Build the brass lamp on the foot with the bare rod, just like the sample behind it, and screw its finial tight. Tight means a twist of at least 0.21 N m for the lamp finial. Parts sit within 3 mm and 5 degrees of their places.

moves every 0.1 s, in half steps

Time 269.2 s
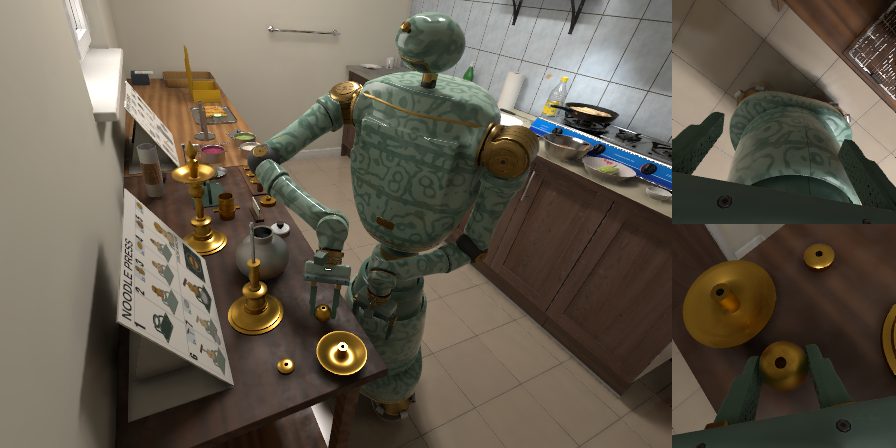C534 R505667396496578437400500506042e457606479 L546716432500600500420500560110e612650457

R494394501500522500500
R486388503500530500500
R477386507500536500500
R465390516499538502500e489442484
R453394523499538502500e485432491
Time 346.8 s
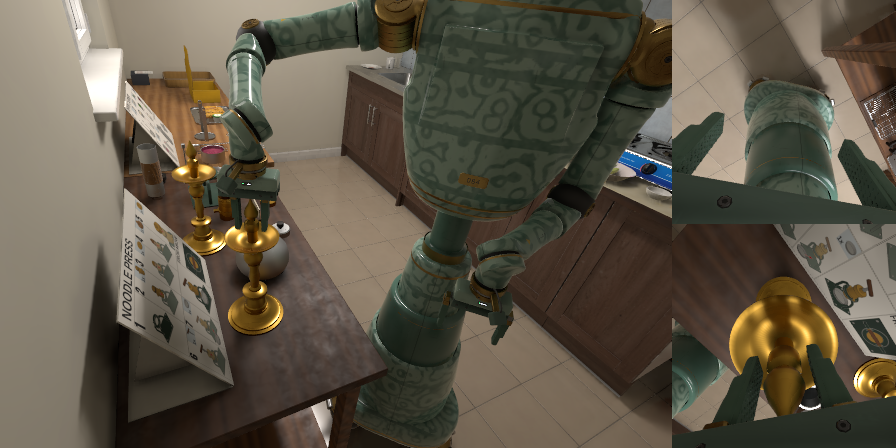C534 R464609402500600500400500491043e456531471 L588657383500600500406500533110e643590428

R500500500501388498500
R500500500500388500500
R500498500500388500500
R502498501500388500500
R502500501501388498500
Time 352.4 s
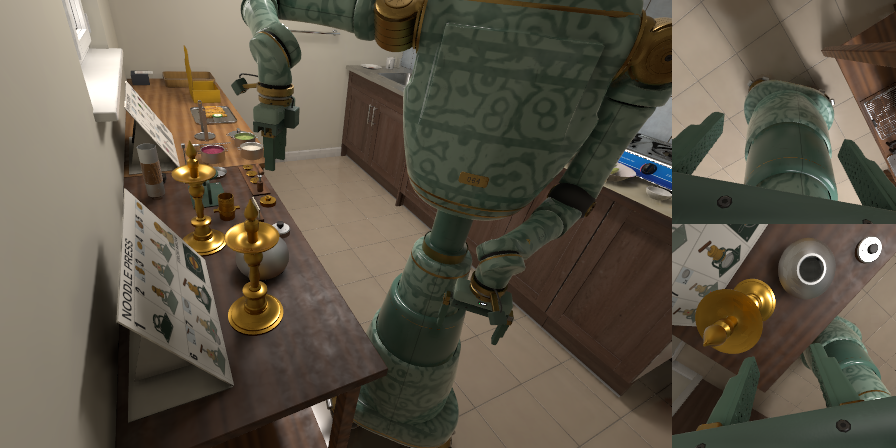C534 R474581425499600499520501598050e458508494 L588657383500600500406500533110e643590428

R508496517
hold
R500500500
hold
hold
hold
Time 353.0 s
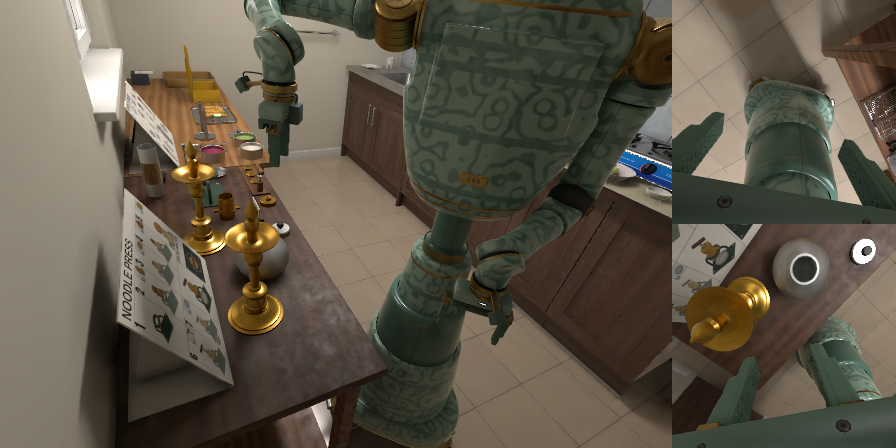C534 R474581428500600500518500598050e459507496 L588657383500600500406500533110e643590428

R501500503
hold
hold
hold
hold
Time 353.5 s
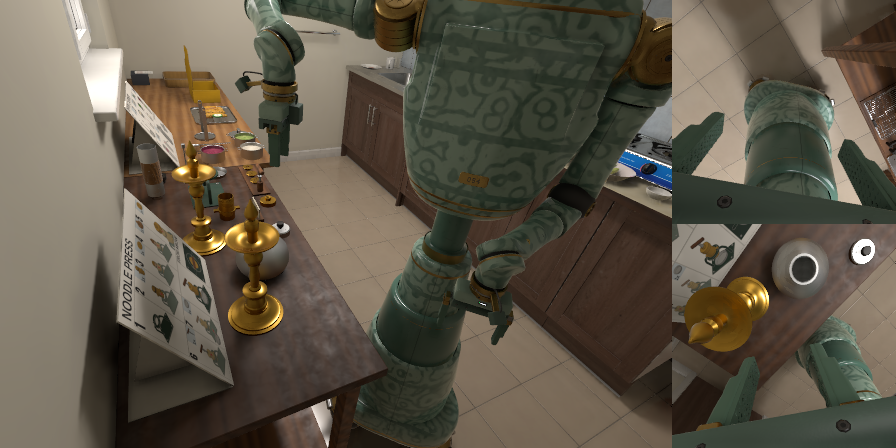C534 R475581428500600500518500598050e459506496 L588657383500600500406500533110e643590428

hold
hold
hold
hold
hold
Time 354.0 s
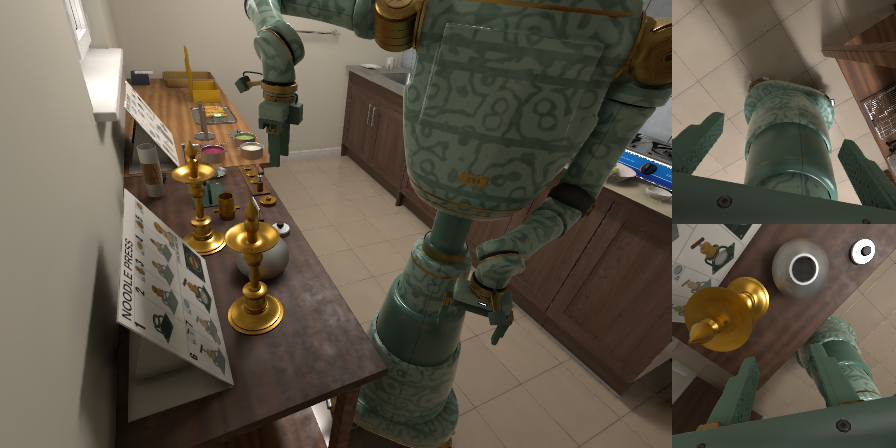C534 R474581428500600500518500598050e459506496 L588657383500600500406500533110e643590428

done
